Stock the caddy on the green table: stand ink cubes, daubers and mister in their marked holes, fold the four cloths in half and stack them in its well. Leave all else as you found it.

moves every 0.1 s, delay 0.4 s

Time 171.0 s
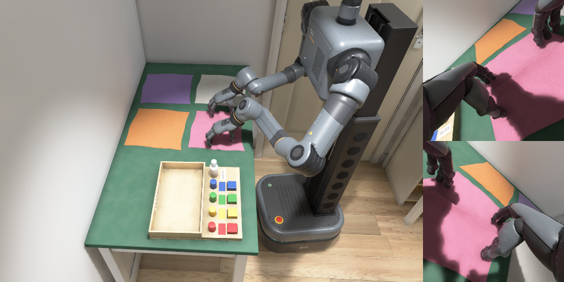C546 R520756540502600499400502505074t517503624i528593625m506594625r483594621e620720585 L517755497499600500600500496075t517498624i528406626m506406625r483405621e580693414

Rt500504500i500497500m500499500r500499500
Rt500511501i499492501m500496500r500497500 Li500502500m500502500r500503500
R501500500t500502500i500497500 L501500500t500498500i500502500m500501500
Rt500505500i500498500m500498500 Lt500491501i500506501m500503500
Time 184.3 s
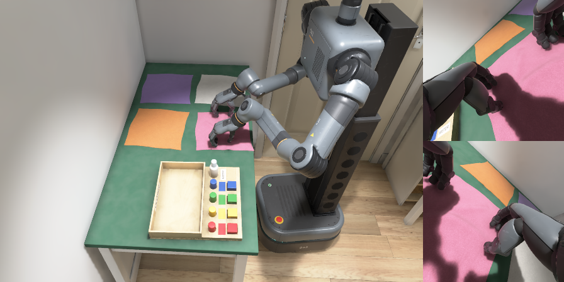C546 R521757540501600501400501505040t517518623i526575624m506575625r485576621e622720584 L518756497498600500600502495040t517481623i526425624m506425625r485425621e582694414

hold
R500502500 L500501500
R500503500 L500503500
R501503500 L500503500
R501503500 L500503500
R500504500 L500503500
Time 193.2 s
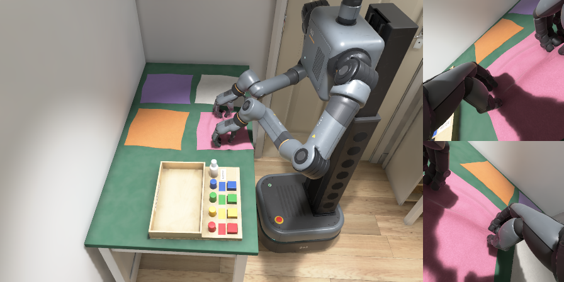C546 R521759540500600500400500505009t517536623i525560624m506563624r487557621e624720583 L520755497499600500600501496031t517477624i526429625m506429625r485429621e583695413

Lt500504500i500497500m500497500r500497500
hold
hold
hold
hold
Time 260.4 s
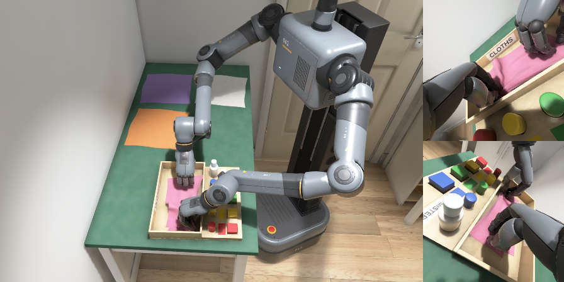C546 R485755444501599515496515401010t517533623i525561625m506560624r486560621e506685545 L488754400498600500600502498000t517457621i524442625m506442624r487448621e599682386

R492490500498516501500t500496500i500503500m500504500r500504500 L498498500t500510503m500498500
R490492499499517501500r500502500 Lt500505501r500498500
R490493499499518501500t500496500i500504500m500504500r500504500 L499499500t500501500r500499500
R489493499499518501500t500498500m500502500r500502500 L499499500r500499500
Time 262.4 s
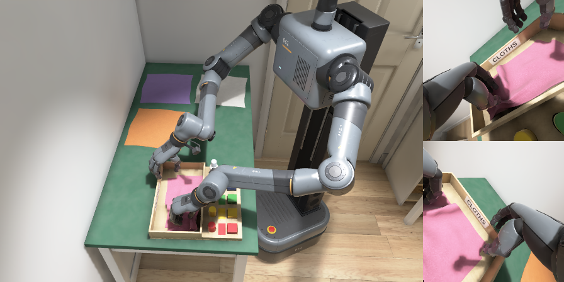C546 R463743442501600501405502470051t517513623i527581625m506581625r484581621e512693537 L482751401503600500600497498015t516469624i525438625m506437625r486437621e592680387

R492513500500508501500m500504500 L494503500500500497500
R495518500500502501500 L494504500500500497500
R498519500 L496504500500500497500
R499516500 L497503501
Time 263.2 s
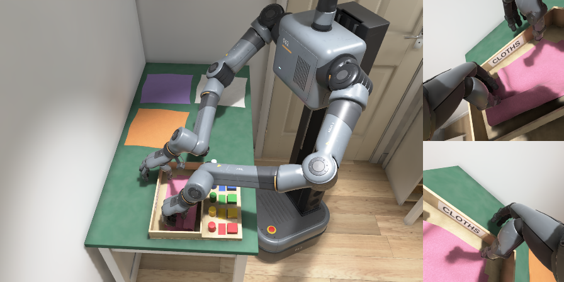C546 R454751442497600501400497502069t516503624i527589625m506590625r484590621e516692524 L476752401513599500599487497015t516469624i525438625m506437625r486437621e581680391

hold
hold
R500500500 L500500500
R500502500 L500501500
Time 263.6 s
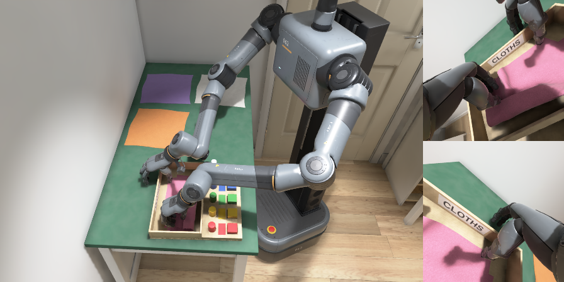C546 R454755442497600501400497502069t516503624i527589625m506590625r484590621e517692524 L476753401514599499599486498015t516469624i525438625m506437625r486437621e580680392

R500504500 L500503500
R500504500 L500503500
R500503500 L501502500
L501502500
L500502500i500499500
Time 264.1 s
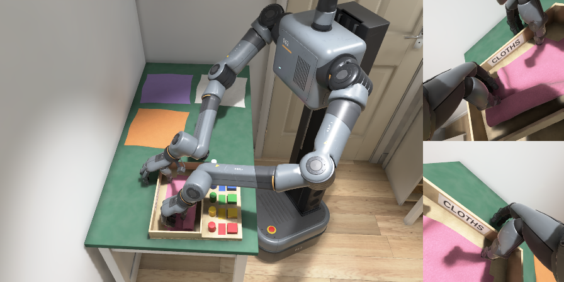C546 R454755442497600501400497502069t516503624i527589625m506590625r484590621e517692524 L476753401514599499599486498015t516469624i525438625m506437625r486437621e580680392

R500501500 L500503500
Rt501501500
hold
R500502500
L500501500i500498500
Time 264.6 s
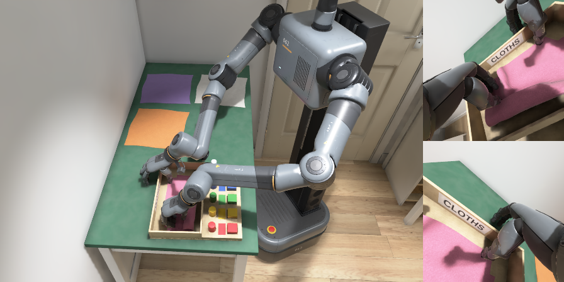C546 R454756442497600501400497502070t516503623i527589625m506590625r484590621e518692523 L476754401513599499599487498015t516469624i525438625m506437625r486437621e580680392

R500501500 L500502500
L500502500
hold
Li500498501
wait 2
R501501501
R502501503t501501501
R503502504t500500501 Li500497501
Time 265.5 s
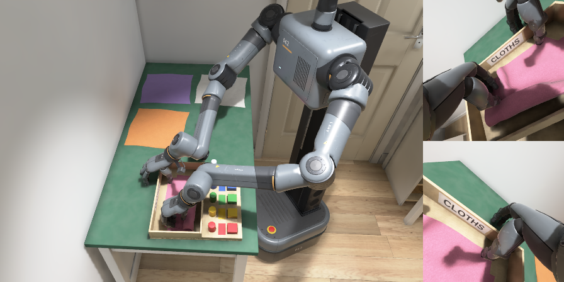C546 R454756442497600501400497502069t517503623i527589625m506590625r484590621e518693523 L476754401513599499599487498015t516469624i525438624m506437624r486437621e580680392

R503502505
R503502505t499499500
R503502504
R503502504 L500501500
R504502504
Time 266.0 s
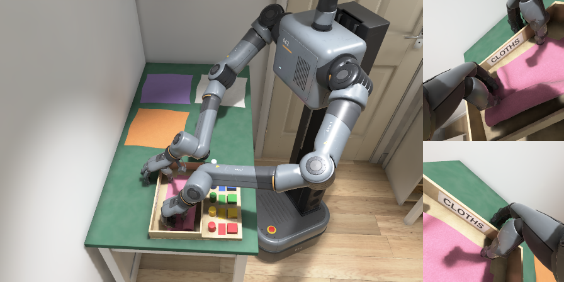C546 R455756443497600501400497502068t518505624i527589625m506590625r484590621e518693525 L476754401513599499599487498015t516469624i525438624m506437625r486437621e580680392

R504502504t499499499 L500502500
R504502504
R505502503t498498499
R505502503
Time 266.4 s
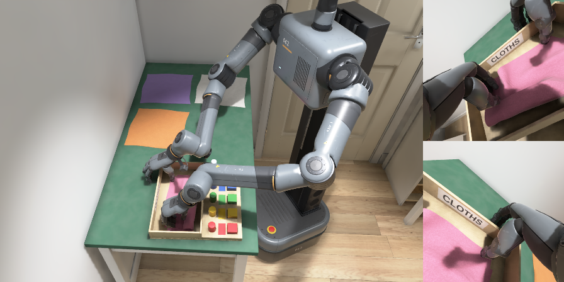C546 R456756445497600501400497502069t518504624i527589625m506590625r484590621e517695527 L476754401513599499599487498015t516469624i525437625m506437625r486437621e581680392

R504501503 L500501500
R504501503
R502502502
hold
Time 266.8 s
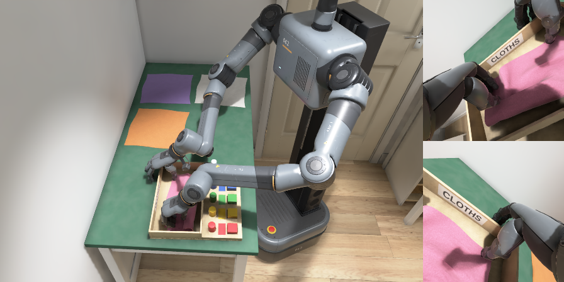C546 R458756446497600501400497502069t517504623i527589625m506590625r484590621e518696529 L476754401513599499599487498015t516469624i525437625m506437625r486437621e580680392

Rt500500501
Li500497500
hold
Rt501500500
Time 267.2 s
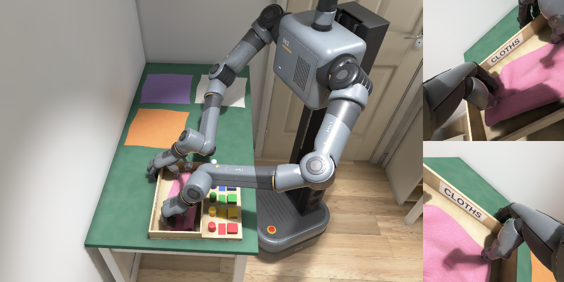C546 R460756447497600501400497502070t516503623i527589625m506590625r484590621e518697531 L476754401513599499599487498015t516469624i525437625m506437625r486437621e581680392

hold
R500500500500500500500r500499500 Li500498501
R500498500t500502500i500499500m500499500r501494500
R499495500500501499500t500501500r500499500
R499490501499501498500t500503500r500496500 Li500498501
R500486500499500498500t500509500i500495500m500497500r500497500
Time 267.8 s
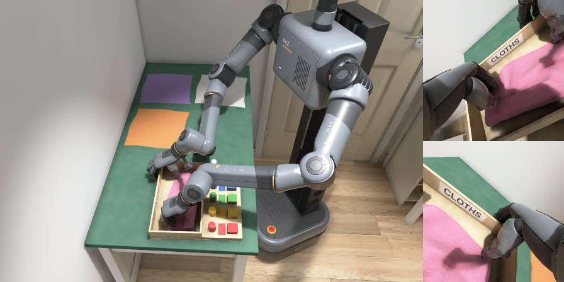C546 R460756447497600501400497502070t516503624i527589625m506590625r484590621e518697531 L476754401514599499599486498016t516469624i525436624m506437625r486437621e581680392

R500487500t500503500i500497500r500499500
R500489499t500508500i500495500m500496500r500497500 L500502500
R500490499t500500499i500499500m500498500r500499500 Li500498500
R500489499t500504500i500498500r500496500
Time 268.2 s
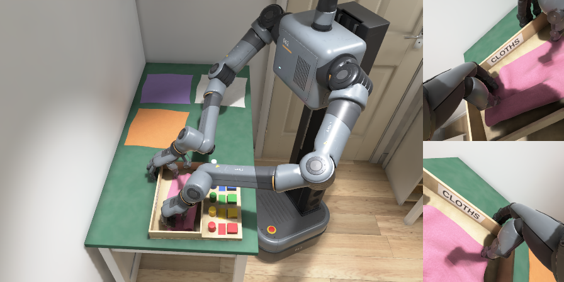C546 R460753447499600500400499503068t517505624i527589625m506589625r484587621e517696532 L476754401514599499599486498016t516469624i525437625m506437625r486437621e581680392

R501489499t501514498i499491499m500495499
R503491498500500499500t500504500i500496500m500495500r500496500
R504494498i500496500m500495500r500496500
R505496498500500499500t499498500i500497500m500496500r500495500
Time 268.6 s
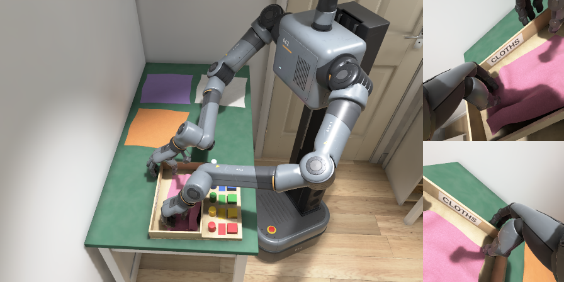C546 R460749447500600500400500503057t517511624i527584625m506586625r484584621e516696532 L476754401513599499599487498015t516469624i525437625m506437625r486437621e581680392

R505498498500500498500m500495500
R506499498500500498500t500506500i500496500m500499500r500495500
R506500498500500498500t501517497i499491498m500496499
R507501498500500498500t500502500i500496500m500496500r500495500
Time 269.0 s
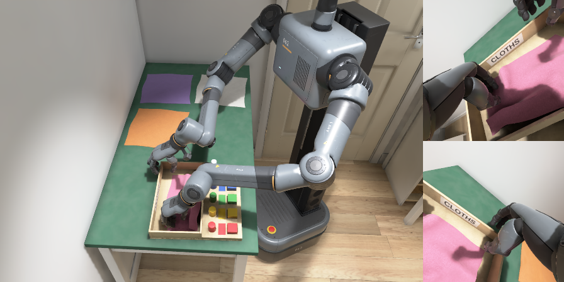C546 R461744446501600500400501503045t517518623i526579625m506581624r484580621e516695532 L476754401513599499599487498016t516469624i525437624m506437625r486437621e580680392

R508502498500500498500t500500501i500498501
R508501498500500498500t500498502i500498501m500496501r500495500
R508501498500500498500m500496500
R508501498500500498500t500504500i500495500m500495500r500495500 Li500499501
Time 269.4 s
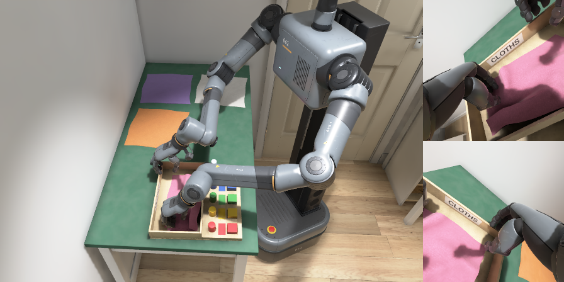C546 R464744445503600500400503503035t517523623i526573624m506577624r485574621e516695532 L476754401513599499599487498015t516469624i525437624m506437625r486437621e580680392

R507501497500500498500t500504500m500495500
R507501497500500498500t500504500i500495500m500495500r500495500
R506502498500500498500t500504500m500495500
R506503499500500498500t500504500i500495500m500495500r500495500
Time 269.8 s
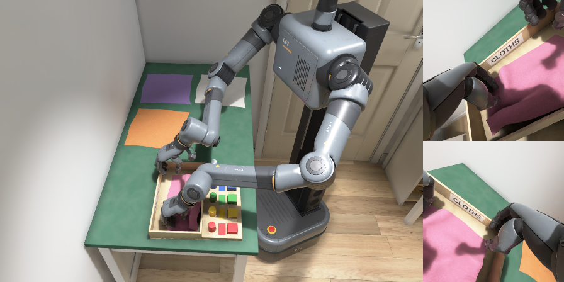C546 R468744445506600500400506503028t517525624i525569625m506571625r485569621e517696531 L476754401513599499599487498015t516469624i525437624m506437625r486437621e580680392

R507505498500500498500t500504500m500495500
R508508498500500498500t500505499i500496499m500499500r500496499 Li500498500
R506511498500500498500t501516495i499491497m500496498e501500499
R505512498500500498500t500503500i500497500m500496500r500497500
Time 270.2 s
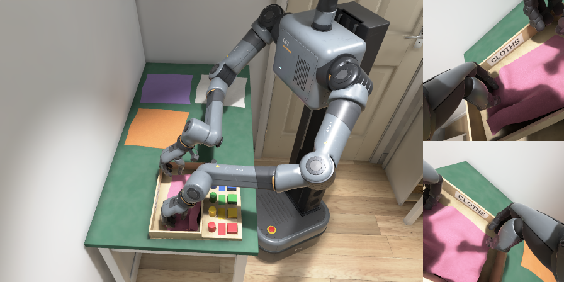C546 R471745444509600499400509503018t517529624i525564625m506565624r486564621e518697531 L476754401513599499599487498015t516469624i525438625m506437625r486437621e580680392

R503510499500500498500t500503499i500499500m500498500
R502508500500500498500t499494502i500502501 Li500498501
R501504500t500501500i500499500m500499500
Rt501510497i499493498m500497499
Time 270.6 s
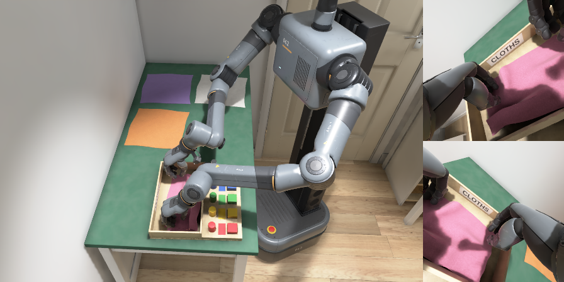C546 R474748443512599499401512503006t517537622i524558624m506561624r486559621e519698530 L476754401513599499599487498015t516469624i525437625m506437625r486437621e580680392

Rt500499500i500501500m500501500
R499501500t501506498i500497499m500498499
Rt500495502i500503501m500500501
Rt500494502i500503501m500501501r500501500
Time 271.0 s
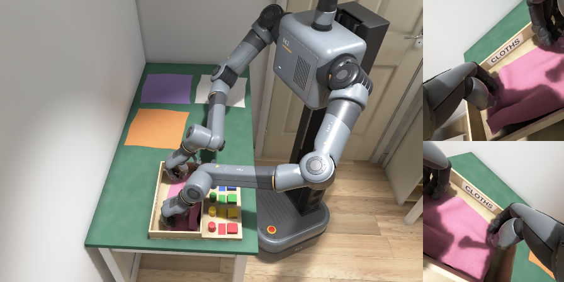C546 R475751443514599499401514503003t517538623i524557624m506559624r486557621e520698530 L476754401513599499599487498015t516469624i525437625m506437625r486437621e580680392

R500503500i500504501
R500506500 Li500497500
R501508500r500501500
R501507500
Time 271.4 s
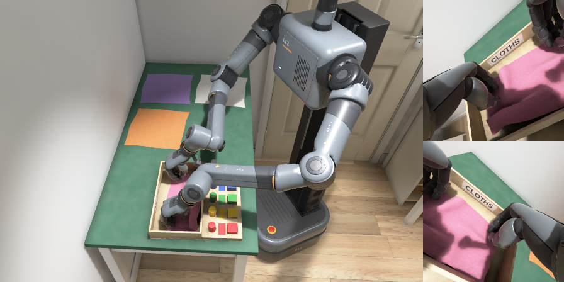C546 R475751443514599499401514503000t517542622i524555624m506557624r487557621e520698530 L476754401513599499599487498015t516469624i525437625m506437625r486437621e580680392

R500505500
R500503500
R500502499
hold
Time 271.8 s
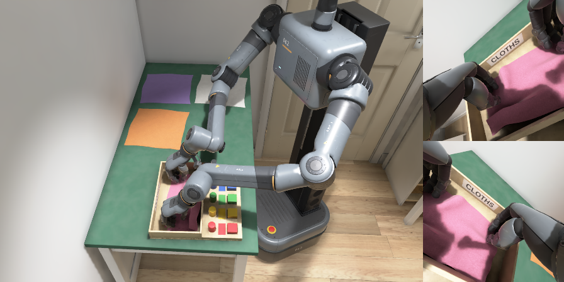C546 R475754443514599500401514503007t517535624i525559625m506559625r486558621e521698529 L476754401513599499599487498015t516469624i525437624m506437625r486437621e580680392

Li500498501
hold
hold
hold
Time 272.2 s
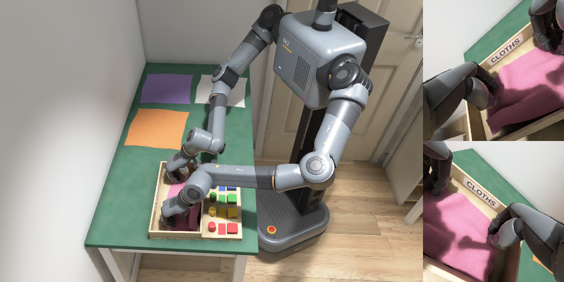C546 R476755443514599499401514503007t517535624i525559625m506559625r486559621e521699529 L476754401513599499599487498016t516469624i525437624m506437625r486437621e581680392

R500501500
R500502500 L500501500
R500502500
R500502500
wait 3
L500502500
hold
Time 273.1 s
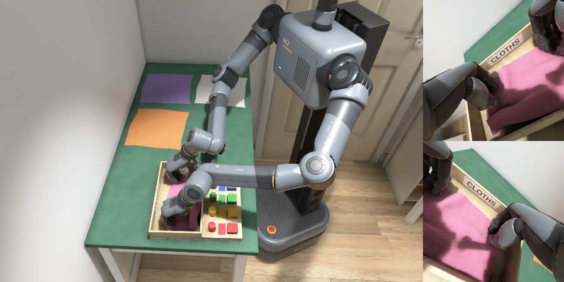C546 R475755442514599499401514503007t517535624i525558625m506558625r486559621e521699529 L476754401513599499599487498016t516469624i525437625m506437625r486437621e580680392

hold
L499502500
R498502500 L498501500
R497502500 L497502500500500500500
R496502500 L496502500500500501500
R495502500 L495501500
R494502501i500502501 L495502499500500501500
R494502501i500503501 L494502500
R494502501m500502501 L494502500
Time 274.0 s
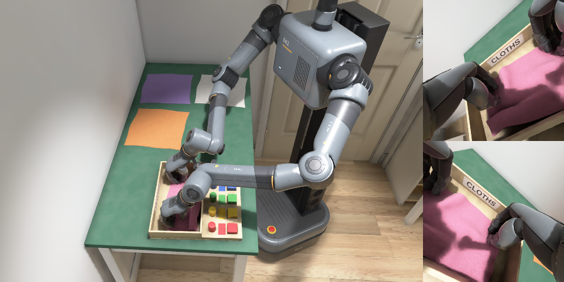C546 R475756442514599499401514503006t517535624i524557624m506558624r486559621e521699529 L475754401513599499599487498015t516469624i525438625m506437625r486437621e580680392

R494503500 L494502500500500501500
R494503500i500504501 L495502500
R495502501 L495502500
R495503501 L496502500500500501500
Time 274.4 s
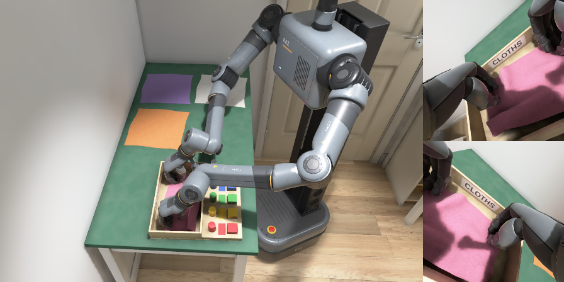C546 R473756442514599499401514503006t517535624i524557624m506558624r486559621e520698528 L473754401512599500599488497015t516469624i525438625m506437625r486437621e579681393

Ri500504501 L497502500
R498502500m500502501
Ri500505501 Li500496501
hold
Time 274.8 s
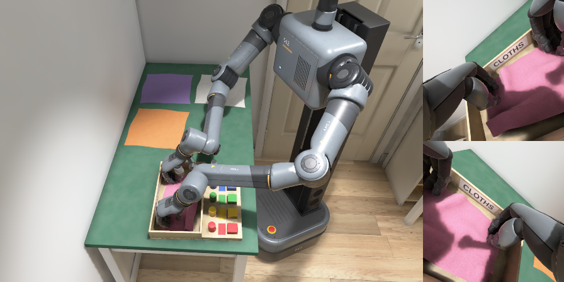C546 R471756443514599499401514503006t517535624i524558624m506558624r486559621e520697528 L471754401510599500599490497015t516469624i525438625m506437625r486437621e577681394

Rm500502501
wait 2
R500502501500500501500t500497500i501506501m500505501r500503500 L500502499500500501500t500502500i501494500m500498500r500498500
R501502501500500503500i501507502m500506501 L501502499500500502500m500497500
R503502500501500504500t500495500i501509501m500508500r500505500 L502501500500500503500t500504500i501492500m500495500r500496500
R503502500501500503500i501508501m500507500 L503501500i501493501m500495500
R503502500500500502500t500496500i501509500m500507500r500504500 L503502499500500501500t500505500i501492501m500494500r500496500
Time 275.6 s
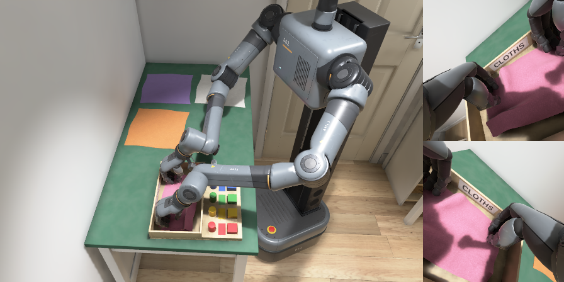C546 R470755442514599499401514503007t517535624i525559624m506558625r486559621e520697528 L471754401509600500600491497015t516469624i525437625m506437625r486437621e577681395

R503502501t500496500i501508500m500506500r500503500 L502502499500500501500r500497500
R503502501500500501500t500495500i501508500m500506500r500505500 L502501500t500504500i501493500m500494500r500496500
R503502500t500496500i501506500m500505500 L502502500i501494500
R503502500501500501500t500494500i501507500m500506500r500505500 L502502500500500501500t501504500i501493500m500496500r500496500
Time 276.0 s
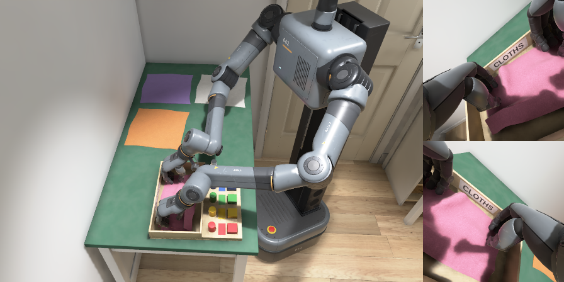C546 R471755442509600500400509503018t517531624i525565625m506566625r486564621e520698528 L472754401506600500600494497024t516472624i526431624m506433624r486434621e580682393

R503502500m500505500 L503501500r500497500
R503502500500500501500t500494500i501507500m500506500r500505500 L503501499t500505500i501493501m500496501r500495500
R503502500 L502502499
R503501500t500495500i501507499m500506500r499505500 L502502500t500505500i501494500m500496500r500496500
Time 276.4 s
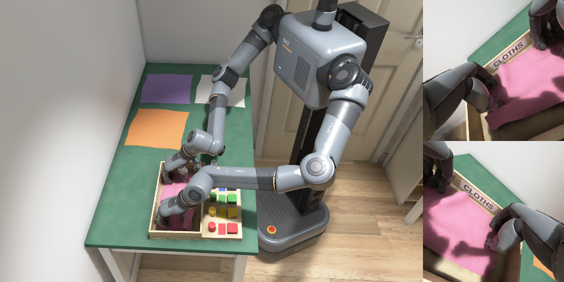C546 R473755443507600499400507503030t517526624i526573625m506572624r485569621e521699529 L473754401505600500600495497034t516477624i526426624m506427624r485429621e581682393

R502501500500500500500 L502502500500499500500t500505500m500496500
R502502500t500495500i501506500m500506500r500505500 L502502499t500507500i501495499m500494500r500496500
R503502500i500503500 L503502499500500500500t500508500
R504501500500500500500t500494500i500504500m500506500r499506500 L503502500t499510500i500495500m500493500r500496500
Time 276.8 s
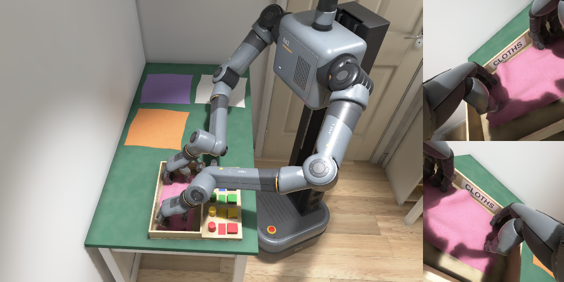C546 R474755443505600500400505503042t517520624i526579625m506578624r485574621e521699530 L474754401503600500600497497042t517481624i526421625m506423625r485424621e583683392

R503501500t500496500 L503502500t499509499r500497500
R503502500500500500500t500494500i500504500m500506500r500505500 L503501500500500500500t500509499i500496500m500493500r500496500
R503502500t500496500 L503501500
R503501500500500500500t500495500i500504501m500506501r500505500 L502502499t500502501i500497500m500493501r500496500
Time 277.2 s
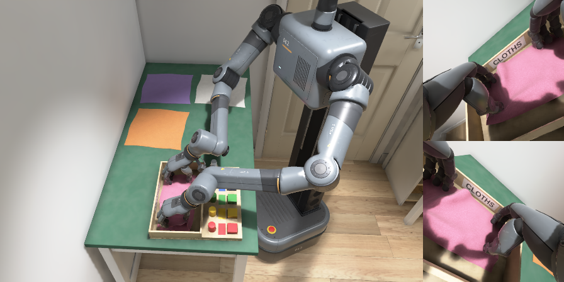C546 R475755443505600500400505503053t517515624i527585624m506583624r485579621e522700530 L475754401503600500600497498051t517485624i527416624m506419624r485421621e584683392

R503501500 L502502499t500499501r500497500
R503502500500500500500t500494500i500504500m500506501r500505500 L502502500500500500500t500500501i500497500m500493501r500495500
R503502500t500493500i500501500 L503502500i500499500
Rt500493500i500499500 Li500501500
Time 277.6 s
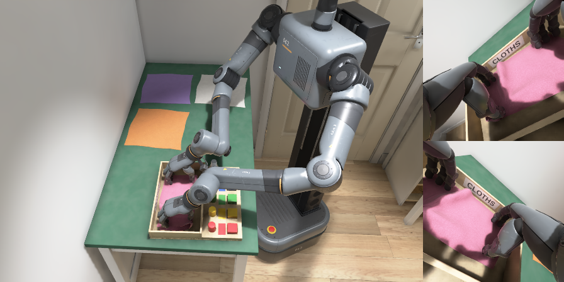C546 R477755442504600499400504503063t517509624i527589624m506589624r484585621e522700530 L476754401502600500600498498067t517495623i527411624m506413624r484416621e586683391

Rt500495499 Lt500499500m500498500r500501500
Rt500501500i500498500m500501500r500497500 Lt500495500i500504501m500502500r500504500
Rt500508500i500496500m500498500 Lt501489500i500506501m500504500
Rt500513500i500493501m500496500 Lt501487500i499508500m500505500
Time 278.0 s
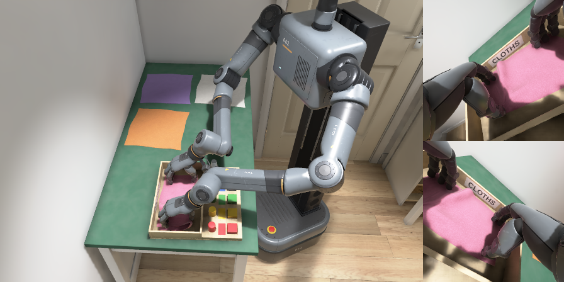C546 R478755442504600499400504503071t517506624i528593625m506593624r484589621e523701531 L477754401502600500600498498070t517495624i528409624m506409625r484412621e587683390

Rt500510500r500498500 Lt500492500m500505500r500503500
Rt500505500i500496500m500495500r500496500 Lm500505500r500505500
Ri500497499m500495500r500495500 Li500504500m500506500r501507500
Rt500499499r500495500
